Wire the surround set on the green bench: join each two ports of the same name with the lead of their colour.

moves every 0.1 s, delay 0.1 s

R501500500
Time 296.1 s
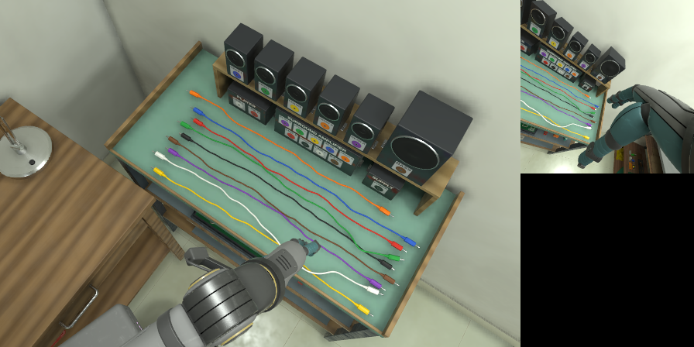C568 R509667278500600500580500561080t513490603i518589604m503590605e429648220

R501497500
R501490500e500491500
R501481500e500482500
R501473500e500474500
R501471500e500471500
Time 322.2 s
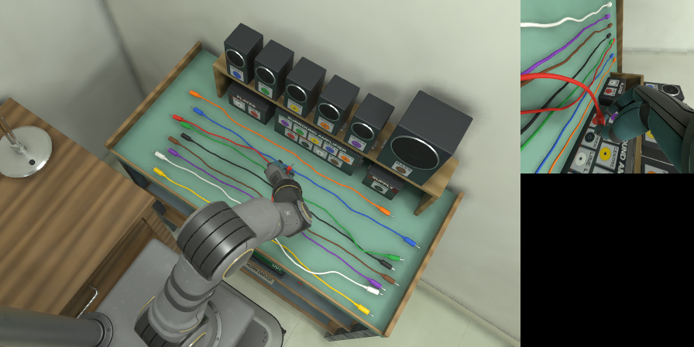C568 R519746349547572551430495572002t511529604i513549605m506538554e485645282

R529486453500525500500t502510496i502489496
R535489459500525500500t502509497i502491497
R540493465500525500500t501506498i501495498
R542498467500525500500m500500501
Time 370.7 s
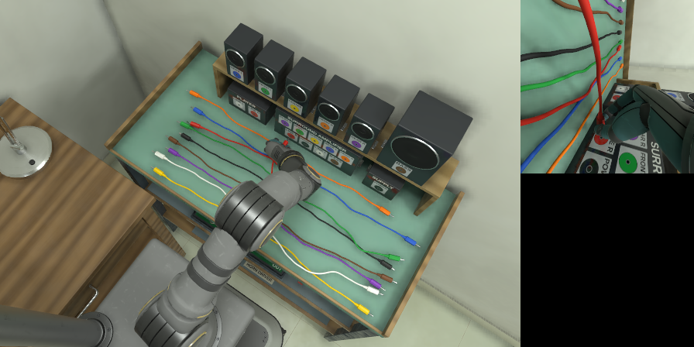C568 R517759374533573560415495553002t512529604i514549606m506538553e497661296

Rt501507498i501493498m500500502
hold
hold
hold
hold
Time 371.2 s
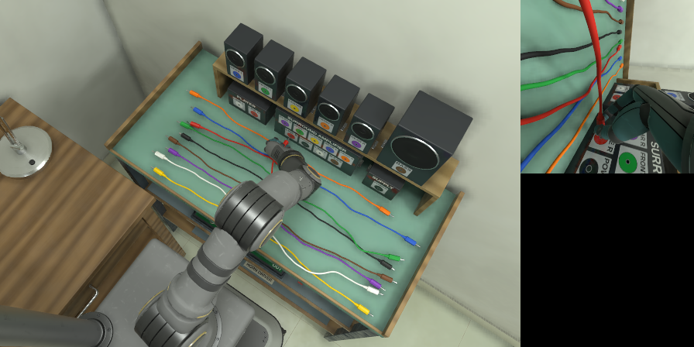C568 R517758374533573560415495553002t512528604i513549606m506538555e496661296

R501499499
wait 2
R502500501
R503500503
R504500504
R504500505
R503500505
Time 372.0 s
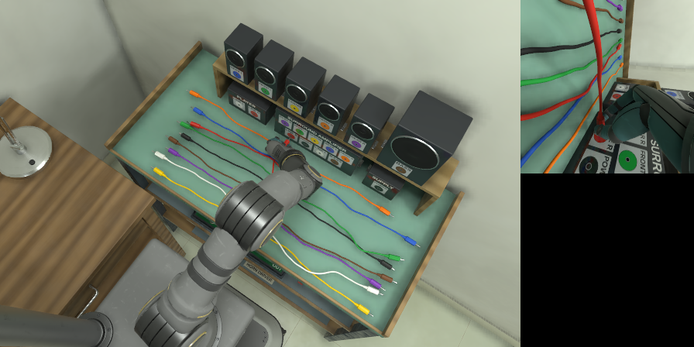C568 R517758375533573560415495553002t512528604i513549606m506538555e497661297

R503500504
hold
hold
hold
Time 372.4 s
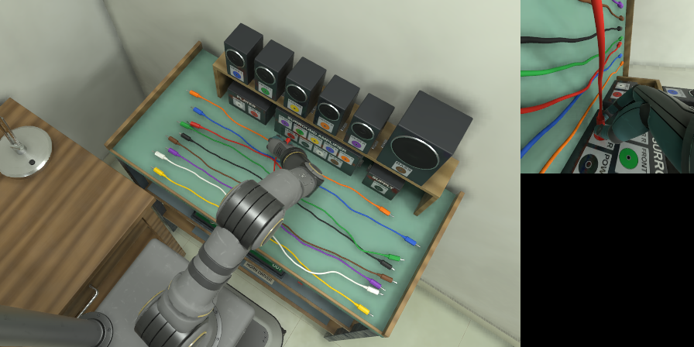C568 R518759376533573560415495553002t512528604i513549606m506538555e497662297

R501500501
R502500503
R502501504
R504501506t501508498i501492497
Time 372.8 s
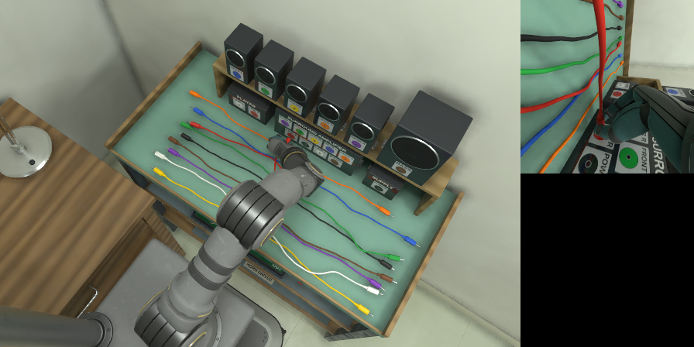C568 R518759376533573560415495553002t512528604i513549606m506538555e497662297

R505501507t501509498i501491497m500500499
Rt501511497i502490496
Rt501513496i502489496
R503500503t500514496i502488496m500500499
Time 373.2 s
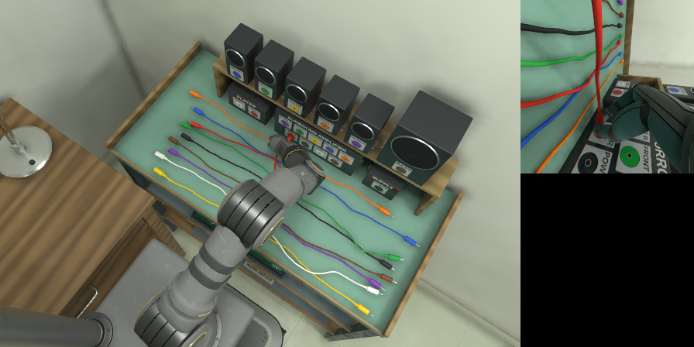C568 R519759378533573560415495553002t514528605i514548605m506538554e497663298

Rt500515495i502487495
Ri502486495
Rt499514495
Rt499516494i502483493
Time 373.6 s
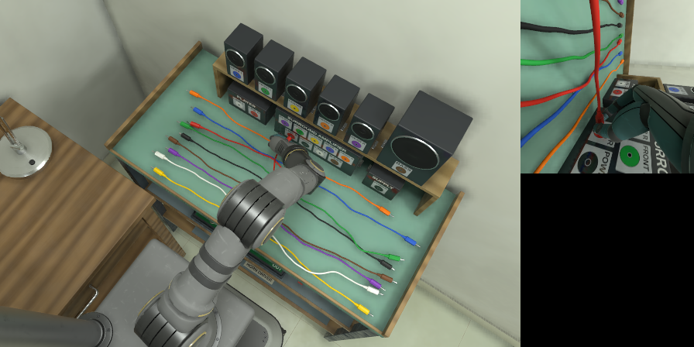C568 R519759378533573560415495553001t514529604i514549606m506538553e497664298

R504501504500497500500t500523491i503477489
R506501505500493500500t500523490i504476488
R508501506501490500500t500524490
R508501506501489500500
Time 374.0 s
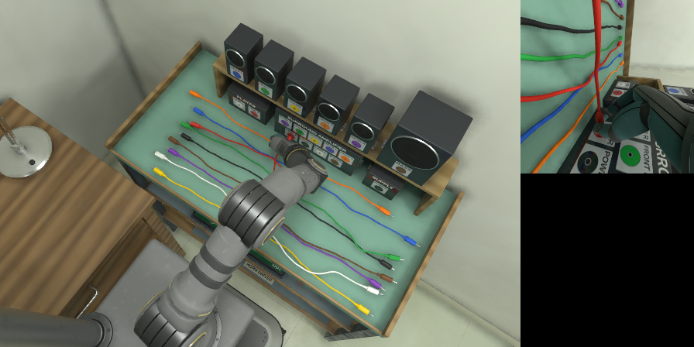C568 R519759378531573561414495550001t514530604i514548605m506538553e498664298

R508501507500490500500
R508501507500491500500
R508501507500493500500
R508500507500494500500
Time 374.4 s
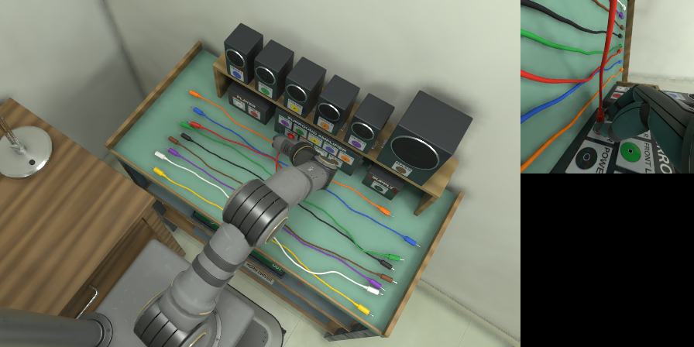C568 R520759379523573564408495539000t515530604i514549606m506538553e499667300

hold
Rt500522490
hold
hold
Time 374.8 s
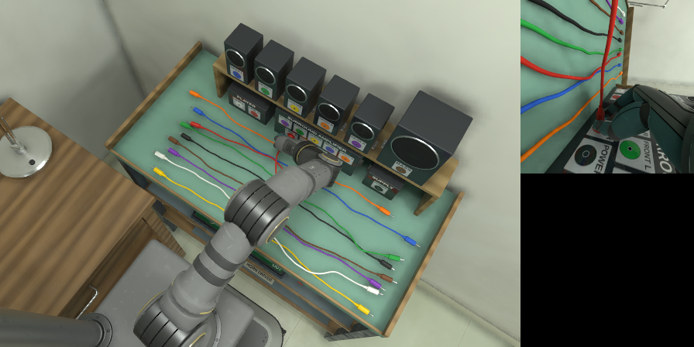C568 R521759379520573565407495535000t517532604i514550606m506538553e500669301

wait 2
R504501503
R502500501
R500500499
R499499497
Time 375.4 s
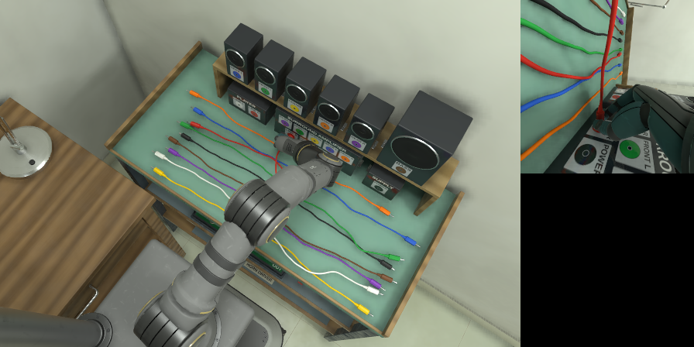C568 R521758379520573565407495535000t518533604i514551606m506538553e500669301

hold
hold
hold
R500499499
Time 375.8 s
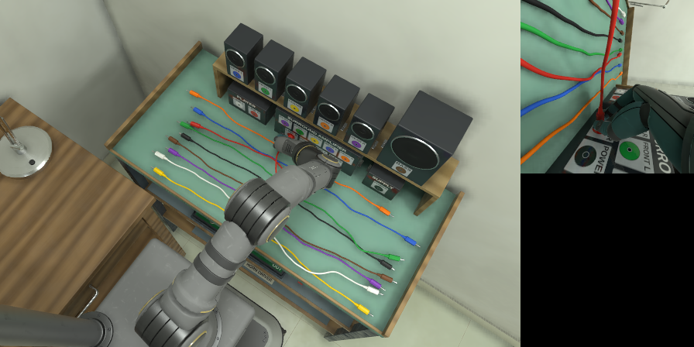C568 R521758379521573565407495536000t517532604i513551606m506538553e500668300

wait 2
Rt500511496i502486495
R501499500500501500500t501500500i500500501
R501499500500505500500t500499500i500501500
R500499501500510500500t500499500i500501500
R499497500500511500500t500498500i500501499
R497493497500511500500t500497500i500502499
